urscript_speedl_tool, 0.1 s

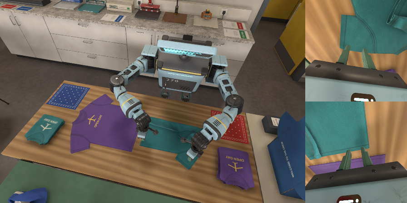R -24 1009 585, 1 100 6, -22 6 -97, 29. L 280 1006 449, 0 100 1, 70 0 72, 36. Base. Camera 1865, 3 74 67, 100 -4 0

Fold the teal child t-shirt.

speedl(in_tool([0.006, 0.063, 0.035, -0.18, 0.00, -0.05]), a=5) # right
rq_move(188) # right
speedl(in_tool([0.025, -0.089, 0.040, -0.01, 0.01, -0.08]), a=5) # left
rq_move(171) # left
set_base([0.000, 0.000, 0.00])
